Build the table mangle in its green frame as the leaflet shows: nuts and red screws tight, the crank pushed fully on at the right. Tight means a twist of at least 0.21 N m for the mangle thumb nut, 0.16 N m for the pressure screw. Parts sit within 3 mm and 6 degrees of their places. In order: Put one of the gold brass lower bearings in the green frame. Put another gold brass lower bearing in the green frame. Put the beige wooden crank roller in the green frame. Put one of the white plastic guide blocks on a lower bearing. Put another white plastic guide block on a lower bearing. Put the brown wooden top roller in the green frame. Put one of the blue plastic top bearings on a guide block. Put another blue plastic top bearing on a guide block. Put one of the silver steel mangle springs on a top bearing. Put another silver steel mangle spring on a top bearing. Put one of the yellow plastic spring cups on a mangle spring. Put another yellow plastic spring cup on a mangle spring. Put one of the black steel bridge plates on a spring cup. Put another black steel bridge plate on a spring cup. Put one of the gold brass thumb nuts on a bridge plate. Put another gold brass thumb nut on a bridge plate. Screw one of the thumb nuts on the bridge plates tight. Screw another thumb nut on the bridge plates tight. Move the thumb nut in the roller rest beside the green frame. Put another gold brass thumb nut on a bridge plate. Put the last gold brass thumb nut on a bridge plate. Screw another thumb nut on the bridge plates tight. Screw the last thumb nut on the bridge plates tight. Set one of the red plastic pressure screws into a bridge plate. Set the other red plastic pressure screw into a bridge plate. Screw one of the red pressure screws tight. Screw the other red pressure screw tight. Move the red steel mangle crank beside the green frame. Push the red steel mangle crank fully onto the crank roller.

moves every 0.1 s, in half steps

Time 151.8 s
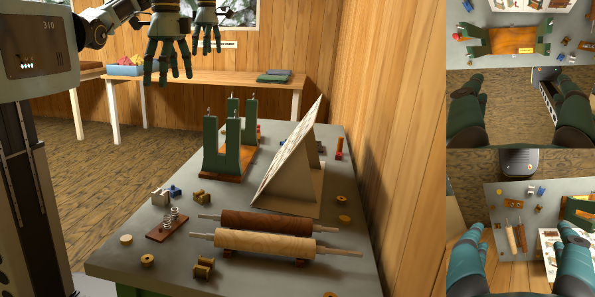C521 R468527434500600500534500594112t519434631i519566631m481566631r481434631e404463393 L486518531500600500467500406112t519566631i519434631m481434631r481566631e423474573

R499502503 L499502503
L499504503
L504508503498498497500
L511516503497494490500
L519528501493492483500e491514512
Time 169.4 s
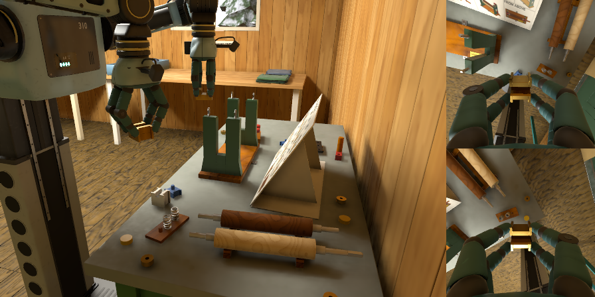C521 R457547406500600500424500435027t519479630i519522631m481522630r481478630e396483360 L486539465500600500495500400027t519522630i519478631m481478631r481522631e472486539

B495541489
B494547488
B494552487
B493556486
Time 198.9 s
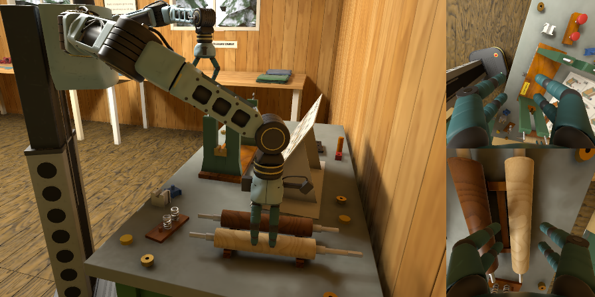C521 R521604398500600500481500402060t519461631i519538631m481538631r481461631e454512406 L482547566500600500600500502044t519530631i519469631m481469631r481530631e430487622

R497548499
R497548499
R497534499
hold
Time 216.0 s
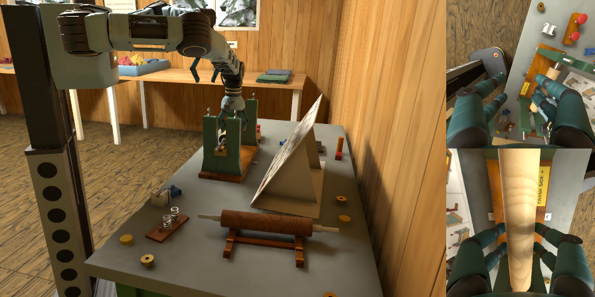C521 R508591535500600501404500528037t519473631i519526630m481526630r481472631e477505470 L482547566500600500600500502044t519530631i519469631m481469631r481530631e430486621

hold
R497496499
R497498504
R498498508
R499500510
R498504505
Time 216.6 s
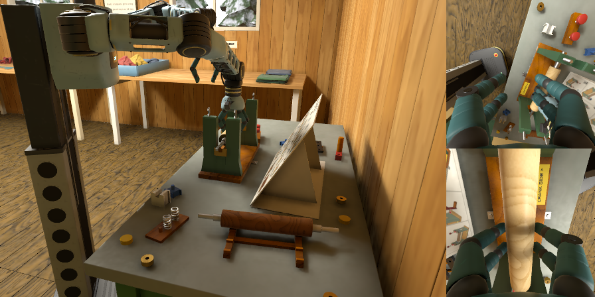C521 R508591537500600501404499528037t519473631i519526630m481526630r481472631e477506472 L482547566500600500600500502044t519530631i519469631m481469631r481530631e430486621

R500508500
R498510497
R498510497
R496512497
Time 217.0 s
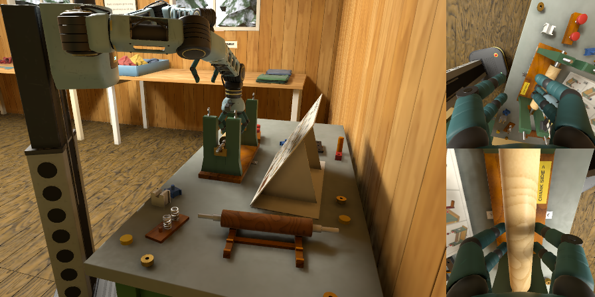C521 R509593537500600501404500528037t519473631i519526630m481526630r481472631e477507473 L482547566500600500600500502044t519530631i519469631m481469631r481530631e430486621

R496514497
R496514497
R494514497
R496498497500500500500
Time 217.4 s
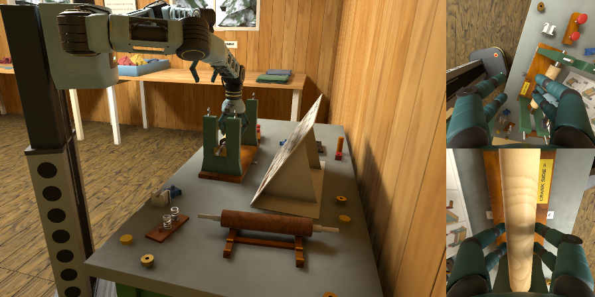C521 R509594537500600501404500529037t519473631i519526630m481526630r481472630e477508473 L482546566500600500600500502044t519530631i519469631m481469631r481530631e430486621

hold
hold
hold
hold
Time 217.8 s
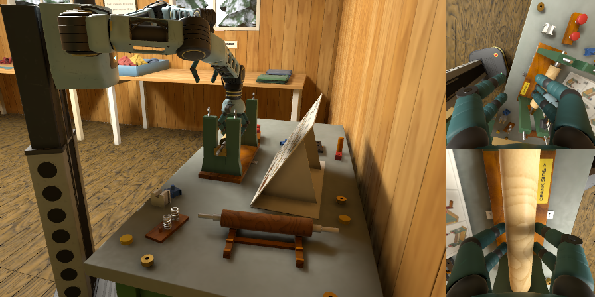C521 R509594537500600502404500529037t519473631i519526630m481526630r481472630e477508473 L482547566500600500600500502044t519530631i519469631m481469631r481530631e430486621

hold
R494486497496500500500t500519494m501473490r501531487
R494476497494500501500
R494474497
hold
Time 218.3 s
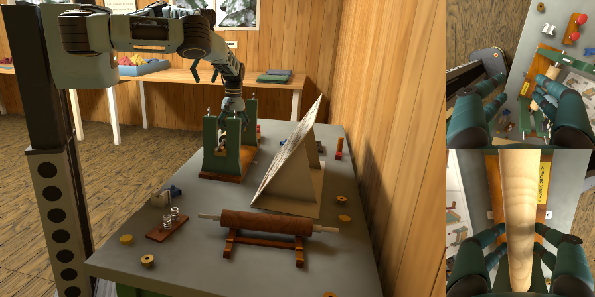C521 R509591537500600499404500529037t519473630i519526630m481526630r481473630e477506473 L482547566500600500600500502044t519530631i519469631m481469631r481530631e430486621

hold
hold
hold
hold
hold
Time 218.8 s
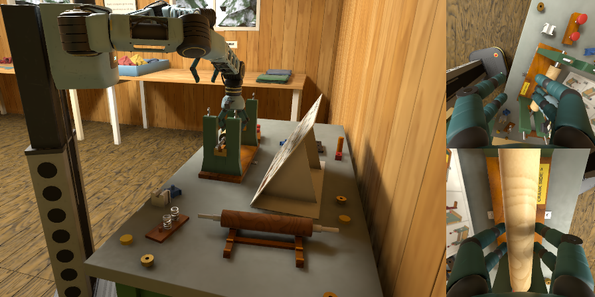C521 R509591537499600499404500529037t519473630i519526630m481526630r481473630e477506473 L482547566500600500600500502044t519530631i519469631m481469631r481530631e430486621

hold
hold
R496498497
hold
hold
R498500492
R499502487502500499500
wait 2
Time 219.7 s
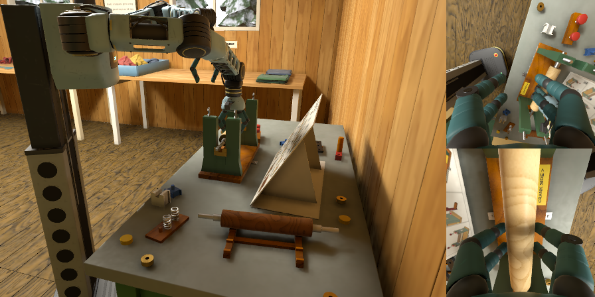C521 R509591536500600499404500529037t519473630i519526630m481526630r481473630e477506472 L482547566500600500600500502044t519530631i519469631m481469631r481530631e430486621

hold
hold
R496498497
R498500497
R497504495
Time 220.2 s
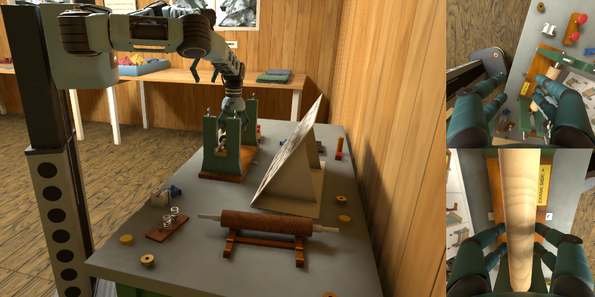C521 R509591536500600500404500529037t519473630i519526630m481526630r481473630e477506472 L482547566500600500600500502044t519530631i519469631m481469631r481530631e430486621

R497508495
R497510495
R498510497
R498512497
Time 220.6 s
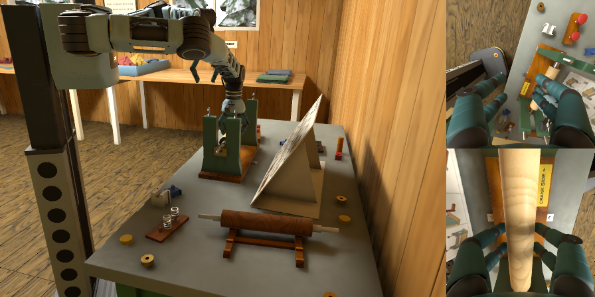C521 R509594536500600500404500529037t519473630i519526630m481526630r481473630e477507472 L482547566500600500600500502044t519530631i519469631m481469631r481530631e430486621

R496512497
R496508497
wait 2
Rt500516496i501475492m501476492r501526491
R496502497t500507499i500489498m500490498r500511498
R496500497t500499500i500501500m500501500r500499500
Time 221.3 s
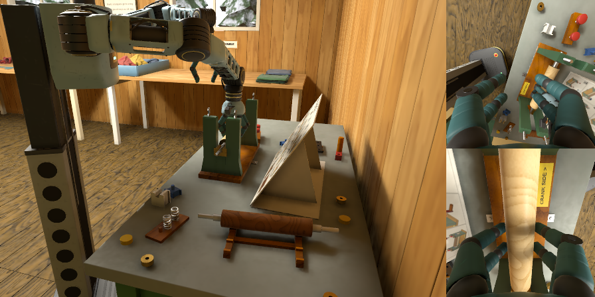C521 R509595536500600500404500529038t519473631i519527630m481527630r481473630e477509473 L482547566500600500600500502044t519530631i519469631m481469631r481530631e430486621

R496494497t500497500i500503500m500503500r500497500
R496468497t500496500i500504500m500504500r500496500
R498434497t500494500i500507500m500507500r500494500
R497396495502490499500
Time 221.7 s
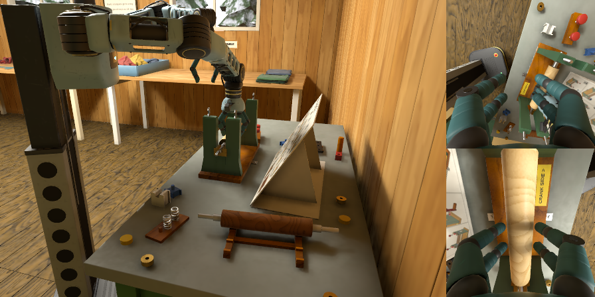C521 R509590536500600500404500529046t519468631i519531631m481531631r481468631e477506472 L482547566500600500600500502044t519530631i519469631m481469631r481530631e430486621

R491374492500478500500r500497500
R474360482500460500500
R452362472500446500500
R418388452500434500500
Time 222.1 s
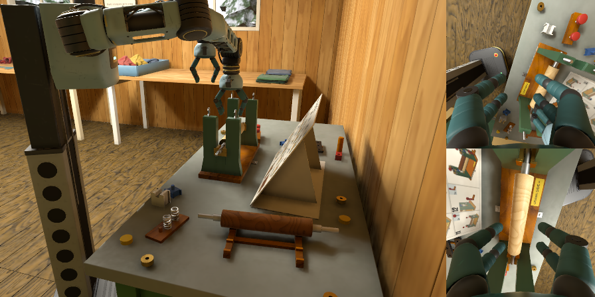C521 R506568534501600500401501510054t519465631i519535631m481535631r481465631e477493464 L482547566500600500600500502044t519530631i519469631m481469631r481530631e430486621

R388424437498424501500
R365468424498418501500
R358500419497414504500e486482418
R357526418497410504500e487494427
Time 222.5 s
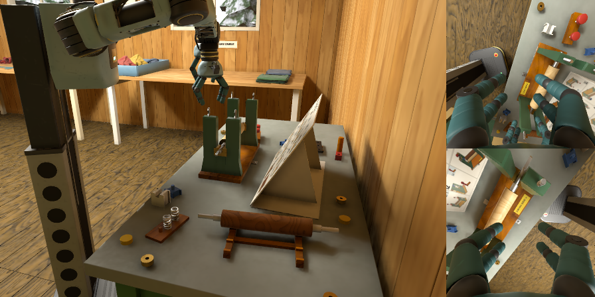C521 R486559523502600501406502465054t519465631i519535631m481535631r481465631e475486448 L482546566500600500600500502044t519530631i519469631m481469631r481530631e430486621

R362540415497408504500
R369554406497410504500
R386564399497412504500
R423576396498418501500
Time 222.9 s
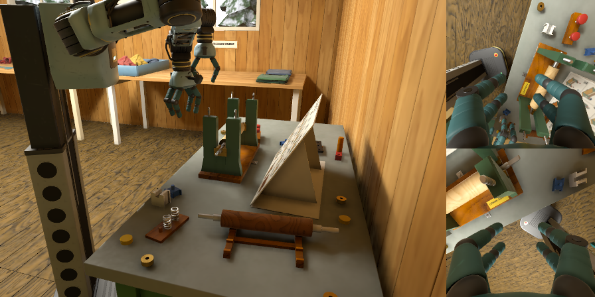C521 R464567508501600501436501423054t519465631i519535631m481535631r481465631e472487435 L482547566500600500600500502044t519530631i519469631m481469631r481530631e430486621

R464588399498422501500
R498610411498428501500
R517628428498432501500e487570457
R516628452498442501500e495582475
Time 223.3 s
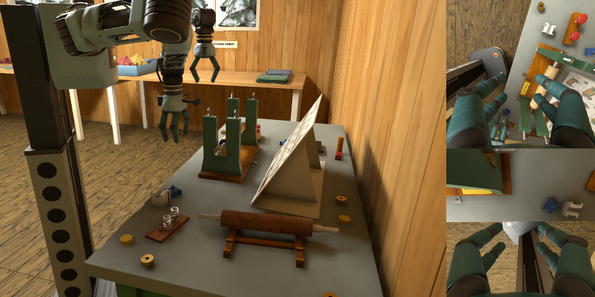C521 R461584493500600501475501403054t519465631i519535631m481535631r481465631e469497424 L482546566500600500600500502044t519530631i519469631m481469631r481530631e430486622

R511612471500454500500e501578493 Le502502499
R503574485499472498500e503550501
R501538493e503526505
hold
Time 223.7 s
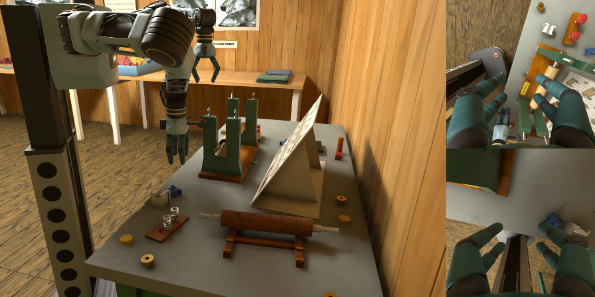C521 R463599490500600500496500400054t519465631i519535631m481535631r481465631e469507423 L482547566500600500600500502044t519530631i519469631m481469631r481530631e430486621

hold
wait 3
R500502500
hold
hold
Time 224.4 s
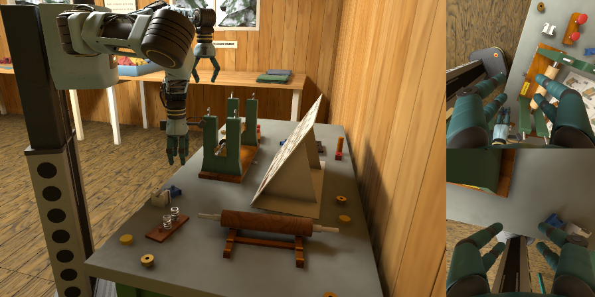C521 R463599490501600500496500400054t519465631i519535631m481535631r481465631e469507423 L482547566500600500600500502044t519530631i519469631m481469631r481530631e430486621

hold
hold
B500500495
B500499482
B499498464
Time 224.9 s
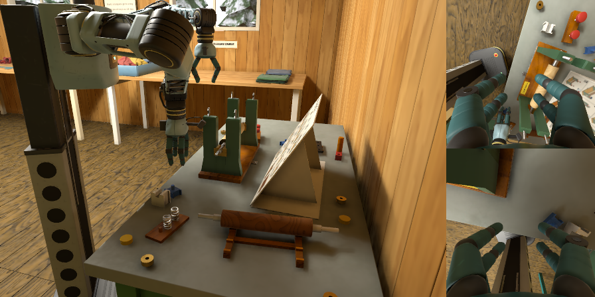C521 R463599489501600500495500400054t519465631i519535631m481535631r481465631e467507421 L482547565500600500600500501044t519530631i519469631m481469631r481530631e432486620

R498502497 B499497449
B499497440
B499497440
B498497448
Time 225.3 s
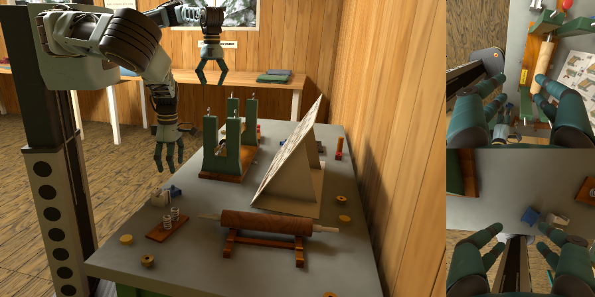C521 R458599474501600500478500403054t519465631i519535631m481535631r481465631e451507407 L490546544500600500599500484044t519530631i519469631m481469631r481530631e449486609

B499498462
B499499481
hold
hold
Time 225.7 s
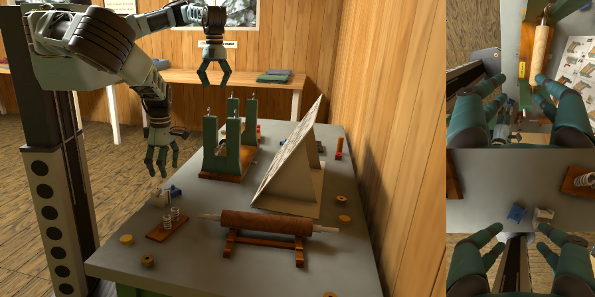C521 R454599468501600500471500404054t519465631i519535631m481535631r481465631e443507401 L492547536500600500597500477044t519530631i519469631m481469631r481530631e455486603

hold
hold
R495500471500506500500t500502501i500498501m500498501r500501501e472512475 L518502529500512500500t500503500i500498500m500498500r500503500
R494502444500514500500t500504500i500494500m500494500r500506500e446512453 L542506566500526500500
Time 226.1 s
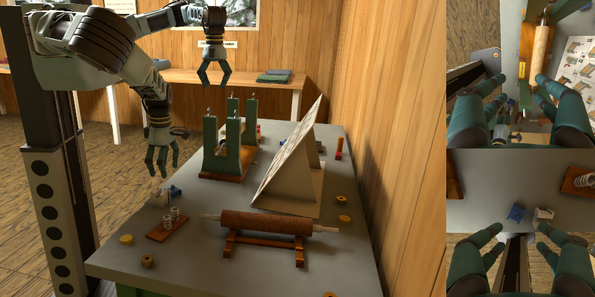C521 R454599467501600500471500404054t519465631i519535631m481535631r481466631e442507401 L492547537500600500597500476045t519530631i519469631m481469631r481530631e455486604

R490510425501520502500t500501500i500499500m500499500r500501500e427518445 L564508606500544500500
R491522427500520500500t500506499i500492499m500492499r500509499e429522451 L574510628502558499500
R491540448500516500500t500499500i500501500m500501500r500499500 L577512645502568499500i500499500m500499500
R495550471500510500500 L572512652502574499500
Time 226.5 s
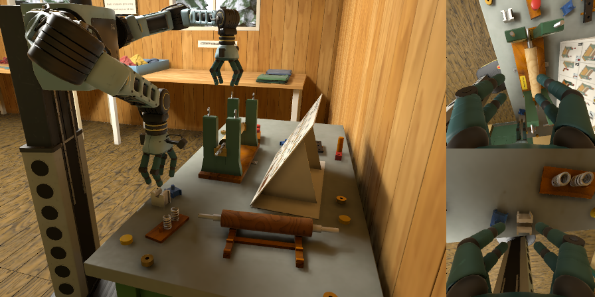C521 R453602456500600500460500408044t519469631i519530631m481530631r481471631e430511392 L504548557500600499585500448049t519533631i519468631m481468631r481533631e450490612

R496542489 L564514659502580499500
Rt500499500 L553514663501584497500
L532520666501586497500
Rr500499500 L513530662503586496500
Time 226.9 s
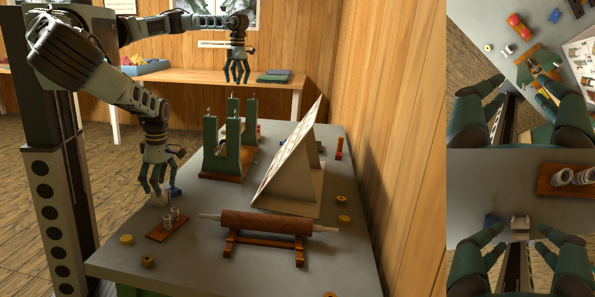C521 R453607455500600500458500409049t519467631i519532631m481532631r481468631e430513392 L514550581499600499557500418049t519533631i519467631m481467631r481533631e445495618

L500564642503584498500
L497602617503582498500e480534521
L496638583502578499500e493540508
L495656553502572499500
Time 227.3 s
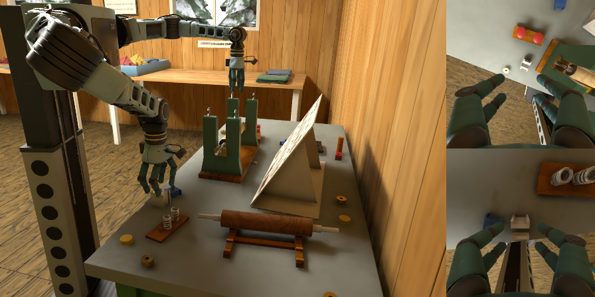C521 R453607455500600500458500409049t519467631i519533631m481532631r481467631e430513392 L515562604499600499512499401049t519533631i519467631m481467631r481533631e440500623

L495660524502562499500
L492654502503550496500
L488638475503532496500
L483618454
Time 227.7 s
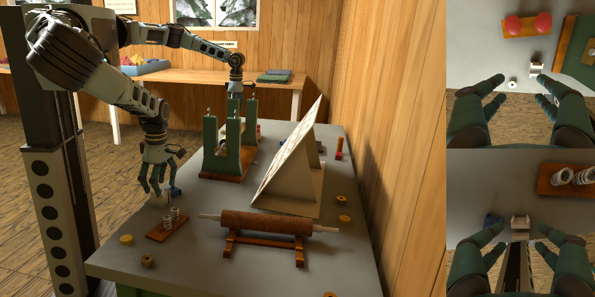C521 R453607455500600500458500409049t519467631i519533631m481532631r481467631e430513392 L514588609499600500477500403049t519533631i519467631m481467631r481533631e443509621

L481598442
L481580442
L485552458499500498500
hold
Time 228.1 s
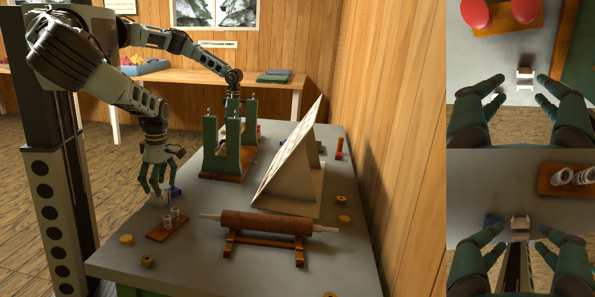C521 R453607455500600500458500409049t519467631i519533631m481532631r481467631e430513392 L511605600500600501473501404049t519533631i519467631m481467631r481533631e446514618

L495508491
hold
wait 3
L496500497
L497500495
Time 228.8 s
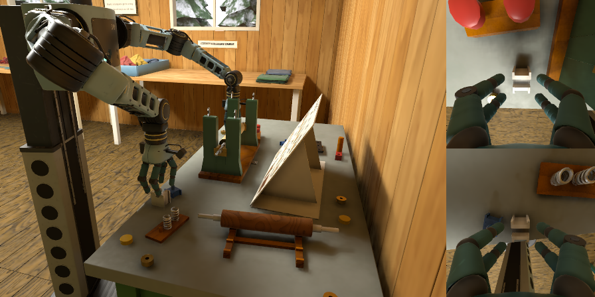C521 R453607455500600500458500409049t519467631i519533631m481532631r481467631e430513392 L511606599500600500473500404049t519533631i519467631m481467631r481533631e446515618

hold
hold
hold
hold
R499514498 L499514498
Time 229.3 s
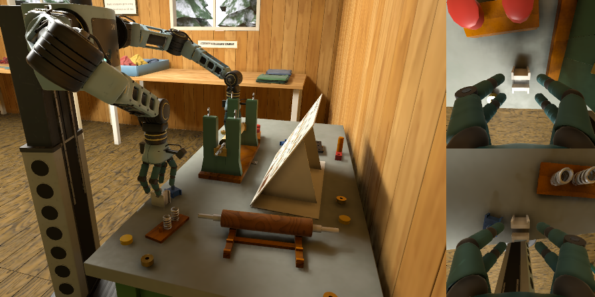C521 R453607455500600500458500409049t519467631i519533631m481532631r481467631e430513392 L511606598500600500473500404049t519533631i519467631m481467631r481533631e446515617

R501528497 L499526498
R501534497 L499534498500502500500
R499532498 L498530497
L496520497
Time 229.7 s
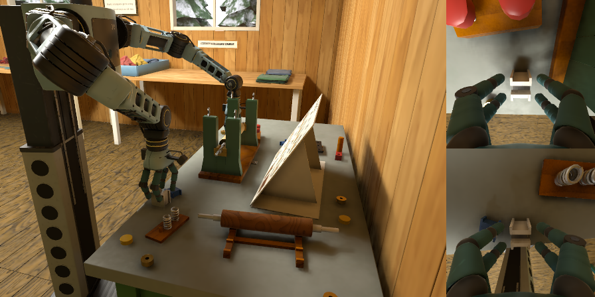C521 R453612455500600500458500409049t519467631i519533631m481532631r481467631e431515393 L511612598500600500473500404049t519533631i519467631m481467631r481533631e447517616

R497512499
hold
hold
hold
Rt500506500i500494500m500494500r500506500 Lt500494500i500506500m500506500r500494500
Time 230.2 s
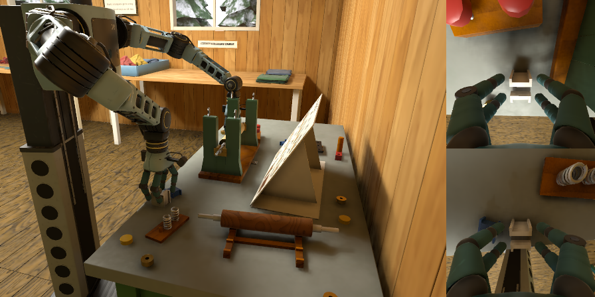C521 R453612455500600500458500409049t519467631i519533631m481532631r481467631e432516393 L511612598500600500472500404049t519533631i519467631m481467631r481533631e447518615

Rt500512500i500488500m500488500r500512500 Lt500488500i500512500m500512500r500488500
Rt500512500 Lt500488500m500512500r500488500
Rt500504499i500493499m500493499r500507499 Lt500495499i500507499m500508499r500493499
Rt500513496i500479493m500479493r500520493 Lt500486495i500521493m500521492r500479492
Rt500521491i500468485m500468485r500532485 Lt500483493i500526490m500526489r500474490
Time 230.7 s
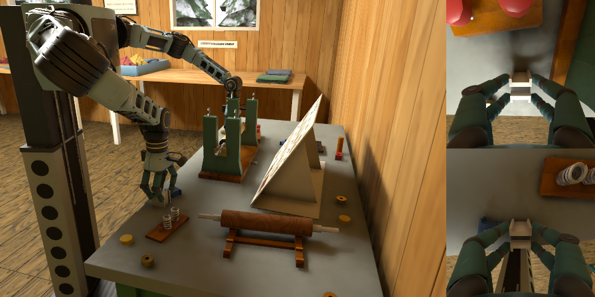C521 R453612455500600500458500409029t519477630i519523631m481523631r481477631e432516393 L511612598500600500472500404029t519522631i519477631m481477631r481523631e447518615

R498496497500502500500t500524490i500465482m500465482r500535482 L499496498t500482493i500526489m500526489r500474489
R496472497 L500472504t500482493i500528488m500528488r500472488
R499440498t500522491i500466483m500466483r500533483 L501444511499498498500t500482493i500529487m500529487
R505404504t500521491i500467483m500467483r500533484 L505416525r500471487e487462521
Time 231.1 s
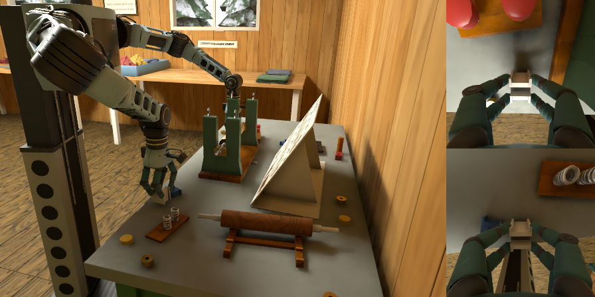C521 R453608455500600500458500409027t519479630i519522630m481521630r481478630e430514392 L512609599500600500473500404027t519521630i519478631m481478631r481522630e446516617

R511380512500498500500 L509400536
R526366526500496500500e513444502 L510392542
R541364541500494500500 L510386542
R554370555500492500500 L509376536
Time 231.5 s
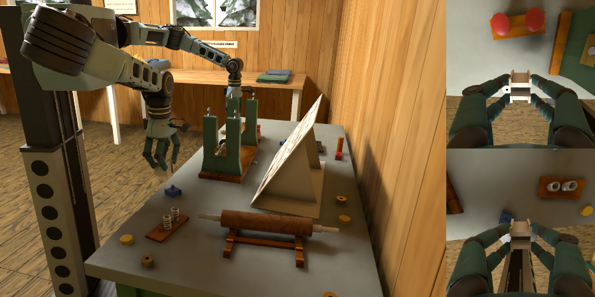C521 R458587458501600501459501409027t519479630i519522630m481522630r481479630e430506391 L514591606501600500473500404027t519521630i519478630m481478631r481522630e442509621

R564376565498492501500 L507366524
R574386573500492500500 L504360495501502502500
R579392579500492500500 L504360466
R583400586500492500500 L507368432e520452479
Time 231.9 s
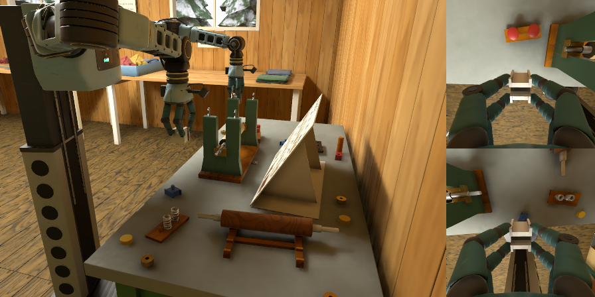C521 R470567470501600500463500407027t519479630i519522630m481522630r481479630e441498400 L515568607501600500473500404027t519521630i519478630m481478631r481522630e440502624

R587404589500492500500 L511380406501502502500
R588410591502494499500 L511394386
R591416591502494499500e562460610 L513408376
R588428591502494499500 L512428371
